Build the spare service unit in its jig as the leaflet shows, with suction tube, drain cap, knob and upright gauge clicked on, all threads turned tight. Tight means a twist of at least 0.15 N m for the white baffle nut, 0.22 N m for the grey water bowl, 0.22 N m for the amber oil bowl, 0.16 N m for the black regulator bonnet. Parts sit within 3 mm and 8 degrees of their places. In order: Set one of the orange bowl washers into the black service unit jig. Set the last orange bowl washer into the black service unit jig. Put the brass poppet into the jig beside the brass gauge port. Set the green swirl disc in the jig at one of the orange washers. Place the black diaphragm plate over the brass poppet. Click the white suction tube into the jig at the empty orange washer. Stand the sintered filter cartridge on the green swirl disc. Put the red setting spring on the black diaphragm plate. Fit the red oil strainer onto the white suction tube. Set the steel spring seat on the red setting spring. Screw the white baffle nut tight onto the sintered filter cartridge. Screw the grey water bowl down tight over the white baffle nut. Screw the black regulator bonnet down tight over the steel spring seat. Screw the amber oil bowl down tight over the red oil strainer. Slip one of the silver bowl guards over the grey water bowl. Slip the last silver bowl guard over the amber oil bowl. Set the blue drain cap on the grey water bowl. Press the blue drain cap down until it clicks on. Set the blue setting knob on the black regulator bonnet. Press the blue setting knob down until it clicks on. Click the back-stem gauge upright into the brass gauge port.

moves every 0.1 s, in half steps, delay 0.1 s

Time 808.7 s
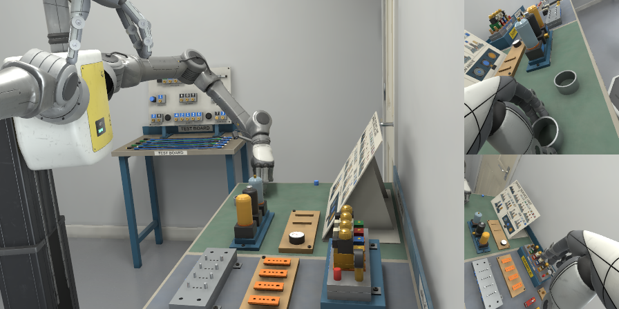C514 R447501466500600500593500536104t509490633i525612635m507613635r489613631e388517418 L512625649487599497481500598041t514478634i526421635m507421635r489456570e458522705

L499466497t501489498i499506499m500506498r500500497
L498440489500498500500t500490499m500506499r500500497
L496420473500494500500t500490498i500507499r500500497e495440502
L494412448500492500500t500489498r500500497e502436494
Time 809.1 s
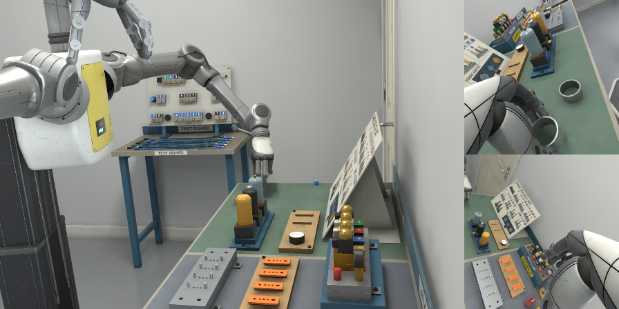C514 R447501466500600500593500536104t509490633i525612635m507613635r489613631e388517418 L512614646487599497479500598041t514479634i525422635m507422635r489456566e457514706

L495416429500492500500t500489498i500506499r500499497e509440487
L494428414499494502500t501489498r500499497
L494438405499494502500t501489498r500499497
L493446401500492500500t501489498
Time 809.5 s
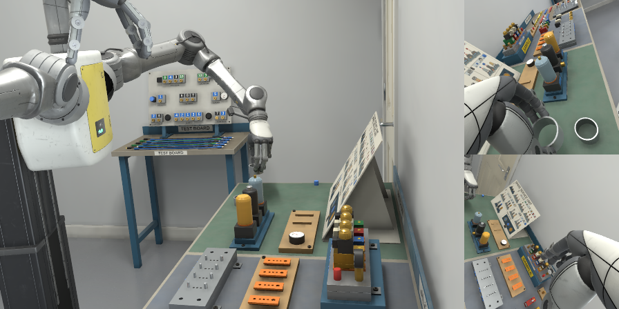C514 R447501466500600500593500536104t509490633i525612635m507613635r489613631e388517418 L511599628487599497473500596041t514479634i526422635m507422635r489455562e460502702

L491452400498492499500t501489498r500499499
L490456398498492499500t501489498r499498499
L493458396498492499500t501489498
L492466398500494500500t501489498
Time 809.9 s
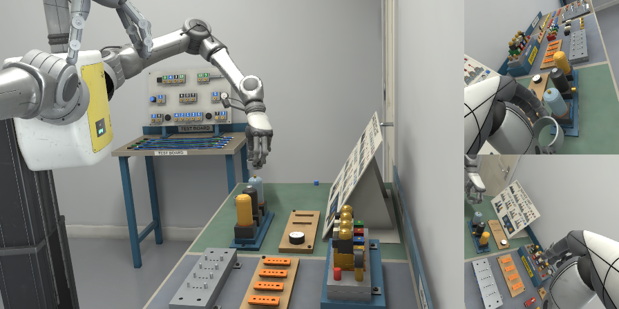C514 R447501466500600500593500536104t509490633i525612635m507613635r489613631e388517418 L510589606487599496467500595041t514479634i526422635m507422635r489453560e469493692

L493474401500494500500t501489498
L493490418498494499500t501489498
L495510447498496499500t501489498
L495516474t501489498
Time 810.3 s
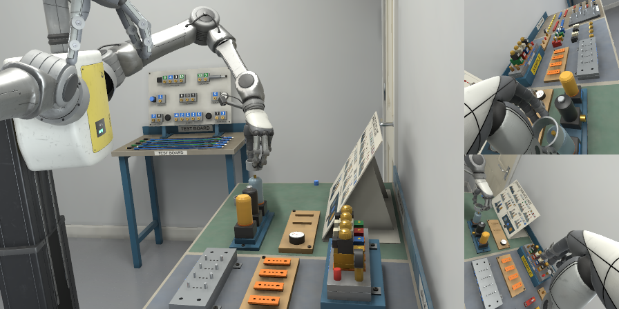C514 R447501465500600500593500536104t509490633i525612635m507613635r489613631e388517418 L509587589487599495464500593041t514479634i526422635m507422635r488453560e477488679

L496510494t501489498
Lt501489498
hold
hold
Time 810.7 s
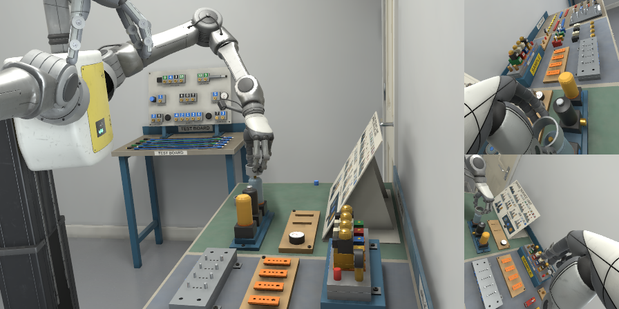C514 R447501466500600500593500536104t509490633i525612635m507613635r489613631e388517418 L509589588487599495464500593041t514479634i526422635m507422635r488453560e478489678

L499500502501500498500
L501500503500500496500
L499502502
L499502504
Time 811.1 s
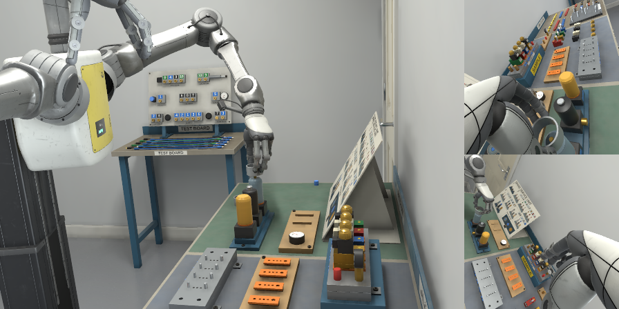C514 R447501466500600500593500536104t509490633i525612635m507613635r489613631e388517418 L509589587489599495464501593041t514479634i526422635m507422635r488453560e478489678

L497506503
L497510501
L497524501
L499536502
